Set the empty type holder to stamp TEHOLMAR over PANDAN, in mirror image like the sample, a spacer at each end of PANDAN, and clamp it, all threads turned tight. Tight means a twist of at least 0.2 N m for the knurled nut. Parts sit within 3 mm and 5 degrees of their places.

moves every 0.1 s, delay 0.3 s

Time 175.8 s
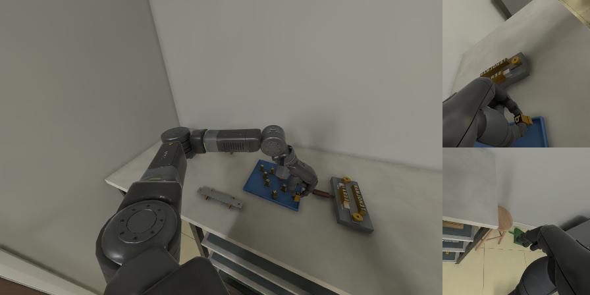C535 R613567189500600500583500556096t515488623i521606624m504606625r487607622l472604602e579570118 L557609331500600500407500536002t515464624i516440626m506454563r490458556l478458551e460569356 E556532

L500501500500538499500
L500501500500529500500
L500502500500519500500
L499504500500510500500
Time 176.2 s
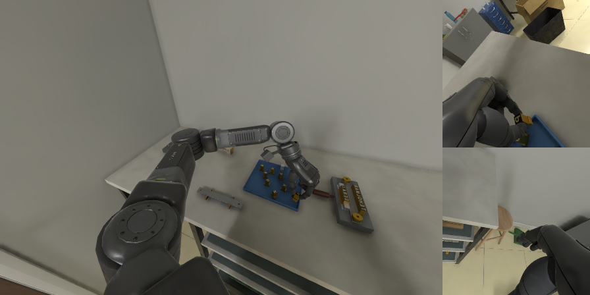C535 R613567189500600500583500556096t515488623i521606624m504606625r487607622l472604602e579570118 L557609331500600500441500581002t515464624i516440626m506454563r490458556l478458551e469570357 E556532

L499509500
L499513500
L499515500
L499513500
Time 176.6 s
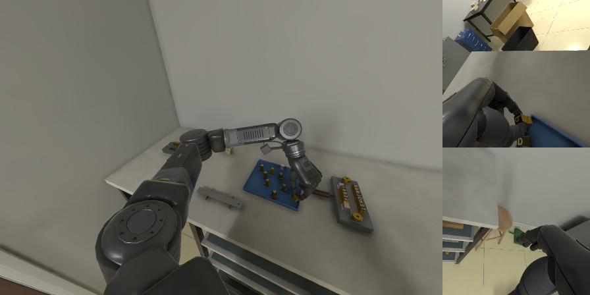C535 R613567189500600500583500556096t515488623i521606624m504606625r487607622l472604602e579570118 L557611331500600499457501590002t515464624i516440626m506454563r490458556l478458551e474572356 E556532

L500511500t503486495r500499500
L500507501
L500505500
L499504500
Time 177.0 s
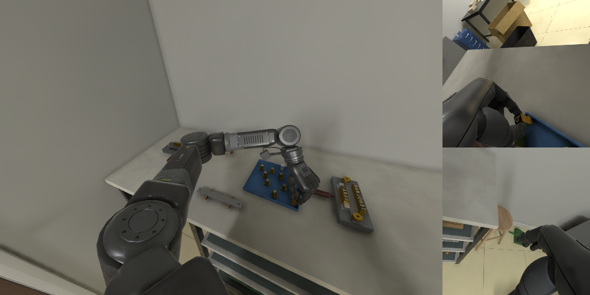C535 R613567189500600500583500556096t515488623i521606624m504606625r487607622l472604602e579570118 L557617331500600500457501590002t515464624i516440626m506454563r490458556l478458551e473574356 E556532

hold
hold
hold
L499499500500500500500
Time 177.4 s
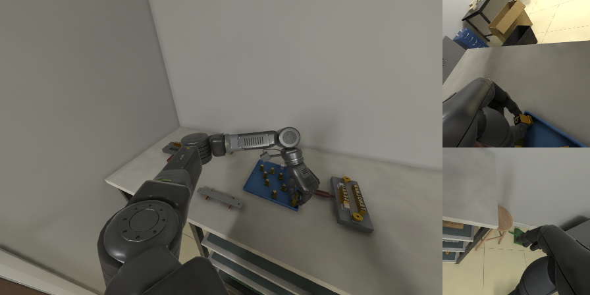C535 R613567189500600500583500556096t515488623i521606624m504606625r487607622l472604602e579570118 L558618331501600500457501590002t515465624i516441626m506455563r490457556l478458551e474574356 E556532

hold
hold
hold
hold
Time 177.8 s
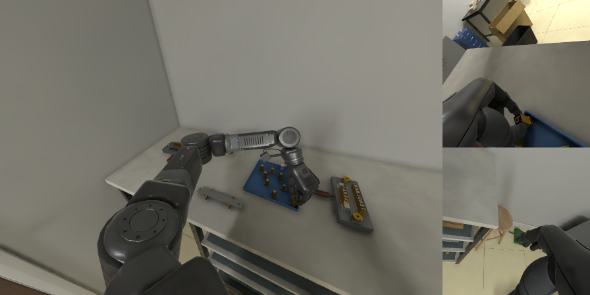C535 R613567189500600500583500556096t515488623i521606624m504606625r487607622l472604602e579570118 L558618331501600500457501590002t515465624i516441626m506455563r490457556l478458551e474574356 E556532

Lt502489497i501510497
L499501500t500497499i500503499
L498503500t500501500i500499500
L498503500t500501500i500499500
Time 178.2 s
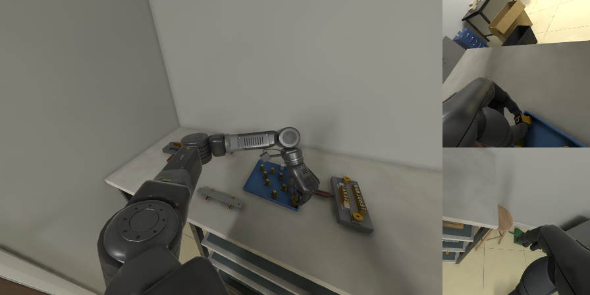C535 R613567189500600500583500556096t515488623i521606624m504606625r487607622l472604602e579570118 L558618331501600500457501590002t515465624i516441626m506455563r490457556l478458551e474574356 E556532

Lt500502500i500498500
Lt500502500i500498500
Lt500504500i500496500
Lm500500502r500501501l500501501
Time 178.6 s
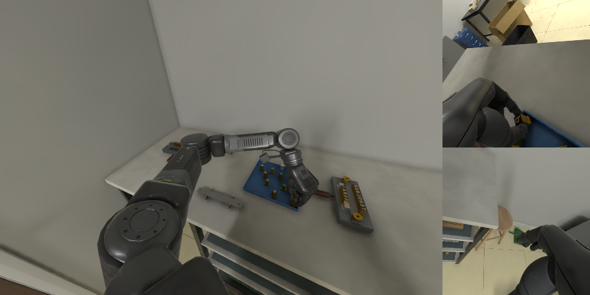C535 R613567189500600500583500556096t515488623i521606624m504606625r487607622l472604602e579570118 L557619331501600500456501590005t515467625i516439626m506454563r490457556l478458551e473575356 E556532

Lt500502500m500499504r500502504l500501504
Li499500500m500501505l500501503
Li499501499m500502508r500502504l501502503
Lm500503505r500501505l501502503
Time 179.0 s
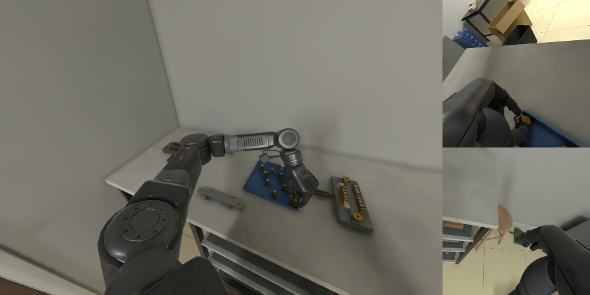C535 R613567189500600500583500556096t515488623i521606624m504606625r487607622l472604602e579570118 L557619331501600500456501590011t515470625i516435626m506454565r490458558l478459553e473575356 E556532

L500497500m500499503l501501503
L500493500m500500502r500499503
L500488500m500500502r500500502l501500502
L499481500m500500502r500500502
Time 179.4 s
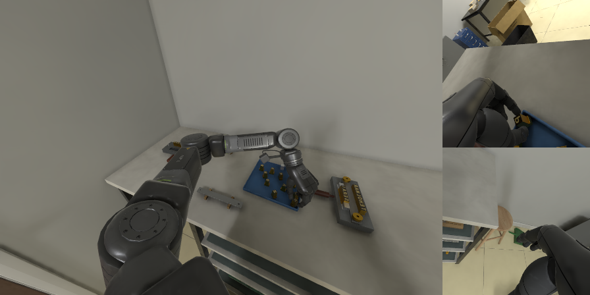C535 R613567189500600500583500556096t515488623i521606624m504606625r487607622l472604602e579570118 L557619331501600500456501590009t515470624i515436625m506457571r490460564l478461557e473575356 E556532

L499477500500498501500m500500502
L499479501500492500500
L499486501500484500500
L499493501500474500500
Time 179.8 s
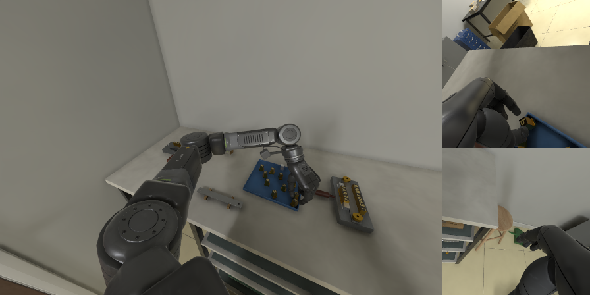C535 R613567189500600500583500556096t515488623i521606624m504606625r487607622l472604602e579570118 L557611331500600500455500589010t515470624i515436625m506456574r490460566l479462559e473573356 E556532

L499497501500466500500
L498500501500459500500e471491500
L498500502500457500500
L499499501500456500500
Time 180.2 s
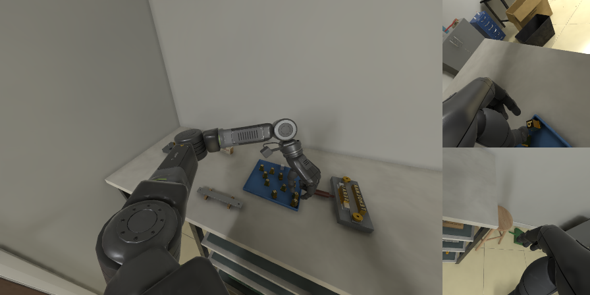C535 R613567189500600500583500556096t515488623i521606624m504606625r487607622l472604602e579570118 L557609331500600500430500572009t515470624i515436625m506457574r490460566l479462559e467571357 E556532

L499499501499456500500
L500500501499455500500
L500501502500456500500
L500504501500461500500
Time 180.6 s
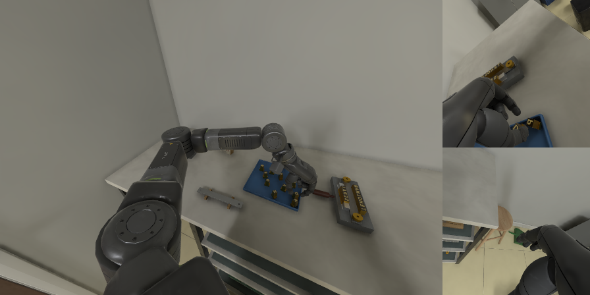C535 R613567189500600500583500556096t515488623i521606624m504606625r487607622l472604602e579570118 L557609332500600500402500521009t515470624i515436625m506457574r490460566l479462559e458568356 E556532

L500506501500467500500
L500507501500477500500
L500505501500487500500
L499502501500494500500
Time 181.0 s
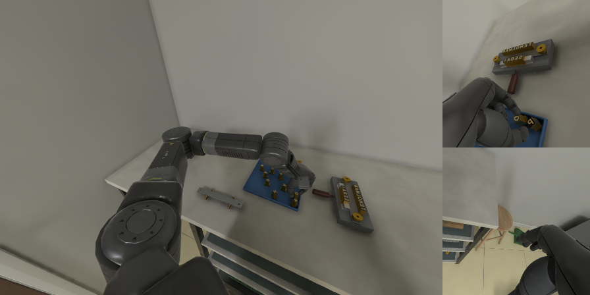C535 R613567189500600500583500556096t515488623i521606624m504606625r487607622l472604602e579570118 L557610332500600500405500468009t515470624i515436625m506457574r490460566l479462559e461569357 E556532

L499500501e500496501
hold
hold
L500500500
